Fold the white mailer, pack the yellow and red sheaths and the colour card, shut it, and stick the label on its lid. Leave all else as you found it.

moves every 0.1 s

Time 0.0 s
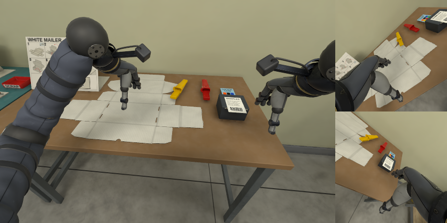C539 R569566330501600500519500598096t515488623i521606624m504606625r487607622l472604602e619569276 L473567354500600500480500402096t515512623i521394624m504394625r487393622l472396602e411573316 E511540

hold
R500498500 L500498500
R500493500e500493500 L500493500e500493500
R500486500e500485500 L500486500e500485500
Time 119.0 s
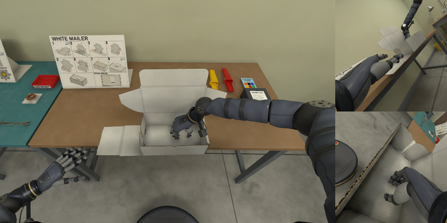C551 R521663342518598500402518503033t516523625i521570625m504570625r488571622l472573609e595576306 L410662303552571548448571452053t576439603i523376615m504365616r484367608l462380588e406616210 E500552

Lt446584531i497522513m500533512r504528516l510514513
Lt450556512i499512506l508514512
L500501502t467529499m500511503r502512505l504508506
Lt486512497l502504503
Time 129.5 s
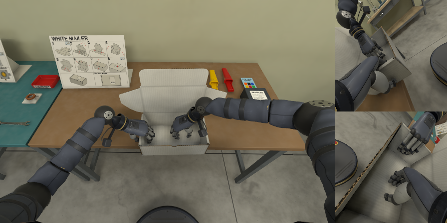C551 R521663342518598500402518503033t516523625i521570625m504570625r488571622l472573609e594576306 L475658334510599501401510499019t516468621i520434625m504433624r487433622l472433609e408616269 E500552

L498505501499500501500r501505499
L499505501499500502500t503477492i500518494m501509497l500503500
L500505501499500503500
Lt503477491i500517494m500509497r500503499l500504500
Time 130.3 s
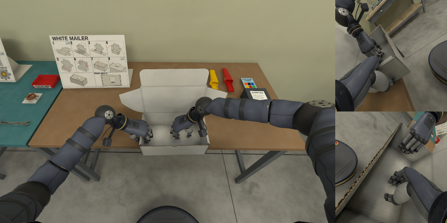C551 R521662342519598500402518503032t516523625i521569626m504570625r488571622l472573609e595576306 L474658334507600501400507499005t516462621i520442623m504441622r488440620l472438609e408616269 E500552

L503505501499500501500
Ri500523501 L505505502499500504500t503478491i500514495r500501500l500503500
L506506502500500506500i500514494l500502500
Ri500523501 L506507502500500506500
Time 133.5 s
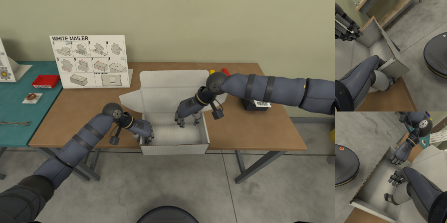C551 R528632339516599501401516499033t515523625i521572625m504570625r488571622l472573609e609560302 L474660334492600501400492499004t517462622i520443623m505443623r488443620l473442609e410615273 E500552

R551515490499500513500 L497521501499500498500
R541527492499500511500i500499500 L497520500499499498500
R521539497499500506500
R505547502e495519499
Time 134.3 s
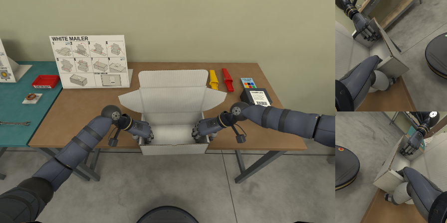C551 R544660335500600500400500499032t516523625i521570625m504570625r488571622l472573609e616575289 L474662335495600502400495499004t517462622i520444623m505443623r488443620l472443609e409615272 E500552

hold
hold
hold
hold
R500501504
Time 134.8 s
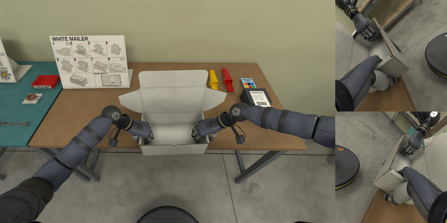C551 R543660335500600500400500499032t516523625i521570625m504570625r488571622l472573609e616576289 L474662335495600502400495499004t517462622i520444623m505443623r488443620l472443609e409615272 E500552

hold
hold
hold
Lt501481492i500508497m500502499r500501500
Lt500486494i500506498m500501500r500500501
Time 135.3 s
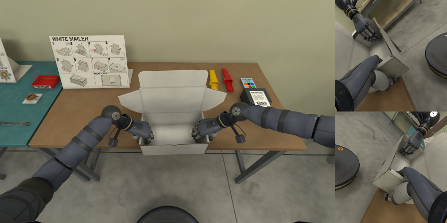C551 R544660335500600500400500499032t516523625i521570625m504570625r488571622l472573609e616576289 L474662335495600502400495499004t517462622i520444623m505443623r488443620l472443609e409615272 E500552

Lt500489496i500504499m500500501l500499500
Lt499491497i500503500m500499501
Lt499492498i500502500
Lt499494498
Li500501499m500499500
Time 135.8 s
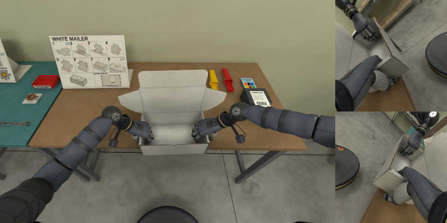C551 R544660335500600500400500499032t516523625i521570625m504570625r488571622l472573609e616576289 L474662335495600503400495499006t517464622i521443624m505442624r488443621l472442609e409616271 E500552

Lt499495498
Lt499495499i500501500
Li500501500
hold
Li500502500
Rt499505500i500496500m500496500r500495500l500496500 L496515498t499491497i500503499m500502500r500501500
R499502503t499506500i500495500r500494500l500495500 L497512499496499499500t501481493i500508497m500504499r500502499
R499503503t500506500i500495500m500496500r500494500l500495500 L498509500496499498500t502473488i499513495m500507498r500504499l501500500
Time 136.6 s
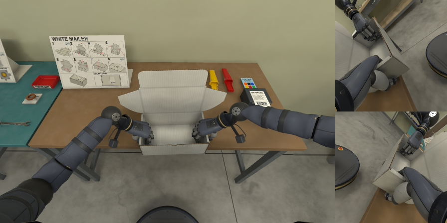C551 R544660335500600500400500499026t515526625i521567625m504568625r488568622l472570609e616576289 L474662335495600503400496498006t517463623i521443624m505442624r488443621l472442609e409616271 E500552

R499503502500499500500t500506500i500495500m500495500r500494500l501495500 L498506501496499498500i499513495
R500503502t500505500i500495500r500494500l501495500 L499503501496499497500t502472487i499514495m500506498
R500503501t500505500i500495500m500495500r500494500l500495500 L499500502497499497500t502471486
R500503501499499500500t500506500i500494500m500495500r500494500l500495500 L499497503497499496500t503471486r500504499
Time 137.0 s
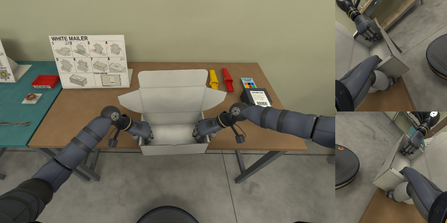C552 R543660335500600501400500498015t515532625i521561626m504563625r488561622l473564609e616576288 L474662334497600502400497498004t516463623i520444624m504444624r488444621l473442609e409616270 E500552

Rt500506500i500495500m500495500r500494500l500495500
Rt500506500i500494500m500495500r500494500l500495500 L500499502i500513494
Rt500501499i500494500m500495500r500499499l500495500 Lr501504498
R500502499i500498500m500495500l500495500
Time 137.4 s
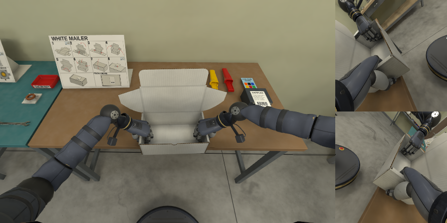C552 R544660335500600500400500497007t515535626i521556626m504557625r487556623l472558609e615576288 L474661335498600500400498498004t516464623i520445624m504444624r487444622l473442609e409615271 E500552

Rt500506499i500497499m500500499r500497499l500494500
Rt502520494i499492496m500498498r500498499
R499497497t503532488i499486494m501495497r501497499l501498499 L499495499r500503499
R497488493500501500500t505539481i499481491m501492496r501495498l502497499 L498487497
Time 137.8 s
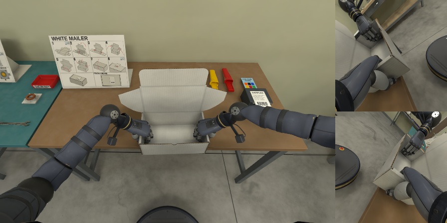C552 R543660334500600500400500497004t515536625i521555626m504556625r487556622l472555610e616576288 L474661334498600500400498498004t517464623i520445624m504444624r488444621l473442609e409615271 E500552

R493485486500503500500t505537482r501495498 L495484493500501498500
R489490478500504500500l501497499 L490488487500503498500t503470485r501504498
R490496481501504501500 L491494486500503497500
R495499491m500493497 L495498493
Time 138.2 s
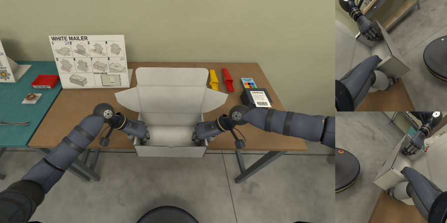C552 R540655327500600500400500501003t514537625i516555625m504556624r488555622l471555609e619573286 L470656330498600501400498502004t517464623i520445624m504444624r488444622l473442609e405614268 E500552

hold
hold
R500501500 L501500500
R500500499500501500500 Lr500503499
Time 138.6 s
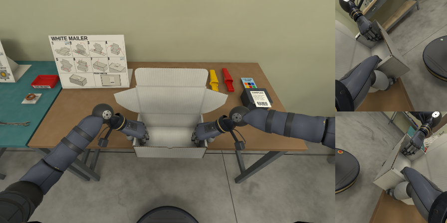C552 R539655327500600500400500501003t514537625i517555625m504556625r488555622l471555609e619573285 L470656330498600500400498503004t517464623i520445624m504444624r488444621l473442609e404614268 E500552

hold
hold
Lr500504498
R500501500
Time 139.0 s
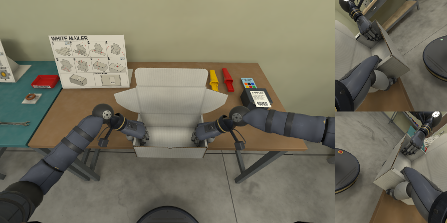C552 R540655327500600500400500501003t514537625i517555625m504556625r488555622l471555609e619573285 L470656330499600500400499503004t517464623i520445624m504444624r488444622l473442609e404614268 E500552

R500501498 L501498498
hold
R500500498
hold
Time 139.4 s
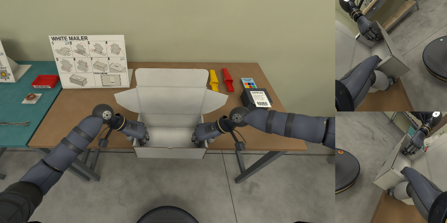C552 R540655326500600500400500501003t514537625i517555625m504556625r488555622l471555609e620573285 L470656329498600500400498503004t517464623i520445624m504444624r487444621l473442609e404614268 E500552

hold
hold
B503500500
B512500500
B524500500
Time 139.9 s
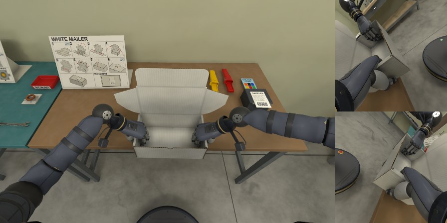C551 R540655326500600500400500501003t514537625i517555625m504556625r488555622l471555609e620573287 L470656330498600501400498503004t517464623i520445624m504444624r487444621l473442609e404614270 E500552

Rt504536482i503480491m500494497l500497499 L500501503499499498500 B536500500
B546500501
B553500501
Ri501482492 B559500500
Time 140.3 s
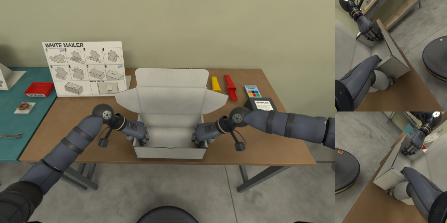C552 R540655326500600500400500501003t515537625i520555625m503556625r488555622l471554609e620573285 L470656329498600500400498503004t517464623i520445624m504444624r487444621l473442609e404614268 E500552

B563500500
Ri499484493l501496499 L501499500 B564500500
Ri495489496m501494498r500496498 B562500500
B558500500
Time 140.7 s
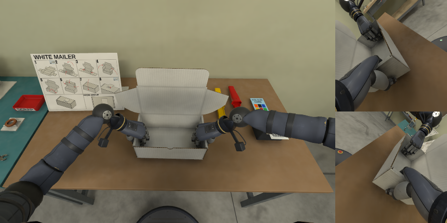C552 R540656326500600500400500502003t516537625i524555626m504555625r488555621l472554609e620573284 L470656329498600500400498503004t516464623i520445624m504444624r487444621l473442609e404614267 E500552

Ri496487495 B553500501
Rt502536482i496485493l502496499 B545500501
B534500500
Ri498484493m500493497 B523500500
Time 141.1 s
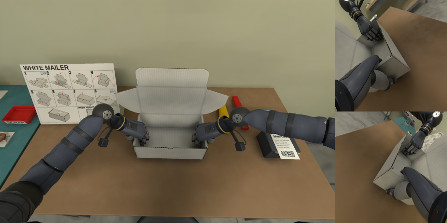C552 R540656325500600500400500501003t515537625i520555626m504556625r487556621l471554610e620573284 L470656329498600499400498503004t517464623i520445624m504444624r487444621l473442609e404614267 E500552

Ri499483493 B511500500
hold
hold
hold
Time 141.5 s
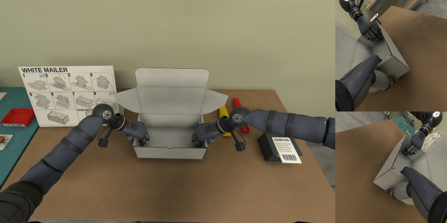C552 R540655326500600500400500501003t514537625i519555626m503556625r487556621l471554610e620573286 L470656329498600500400498503004t517464623i520445624m504444624r487444621l473442609e404614268 E500552

Ri501482492l504495498
hold
hold
Ri495488495m501494497l502496499
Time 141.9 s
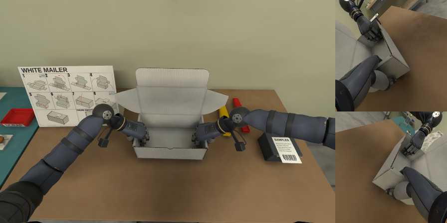C552 R540655326500600500400500502003t517536625i527554626m503555625r487555621l473554609e620573285 L470656329498600500400498503004t517464623i520445624m504444624r487444621l473442609e404614268 E500552

hold
hold
R500505500500500500500i497484493 L500505500500500500500
R500511500 L500511500
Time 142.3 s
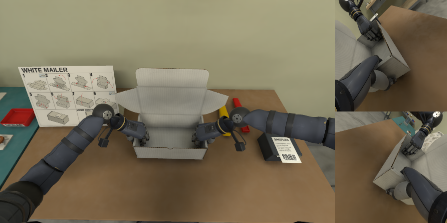C552 R540656326501600500400501501003t515537625i521555626m504556625r487555621l472554610e619573285 L470657329497600500400497503004t517463623i520445624m504444624r487444621l473442609e404614268 E500552

R500513500 L500513499
R500511500 L500511499
R500507500 L500506500
hold
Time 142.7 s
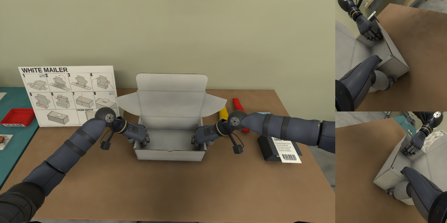C552 R540661326500600500400500501003t515537625i520555626m504556625r487555621l472554610e618576285 L470661329497600500400497503004t516463623i520445624m504444624r487444621l473442609e405615267 E500552

hold
L500500500
Rt501528488i500487495m500495498r500497499l502497499 Lt502478491i500510496m500504498r501503499
Rt500510497i500495498m500498499r500499500l501499500 Lt501492498i500503499m500501500r500501500
Rt500499500i500501500m500501500r500501500l500501500 Lt500501500i500499500m500499500r500499500l500499500
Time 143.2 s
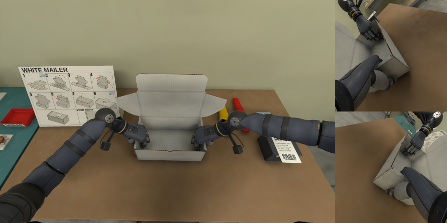C552 R540661326501600501400501501005t515536625i521556626m503556625r487556621l472554610e618576286 L470661329498600501400498503006t516464624i521444625m504443625r487443622l473442609e405615267 E500552

Rt500498500i499502500m500502500r500502500l500502500 Lt500502500i500498500m500498500r500498500l500498500
Rt500497500i499503500m500504500r500504500l500503500 Lt500503500i500497500m500497500r500496500l500496500
Rt500497500i499504500m500504500r500505500l499504500 Lt500503500i500496500m500496500r500495500l500495500
Rt500490499i500511500m500512500r501509500l501511499 Lt500510500i500490500m500490500r500488500l500491501
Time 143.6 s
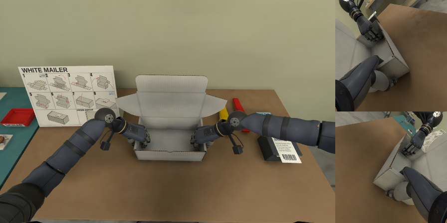C552 R540661326500600500400500501011t515533625i520559626m503559625r487559621l472557610e618576285 L470661329498600500400498503011t516467624i521441625m504440625r487440622l473438609e405615267 E500552

Rt500490499i501511499r501509500l501511499 Lt499509500r500491500l500491501
Rt500493499r500508500l501510499 Li500493501m500493501r500493500l500493500
Rr500505500l500507500 Li500497501m500497501l500496500
Ri500501500
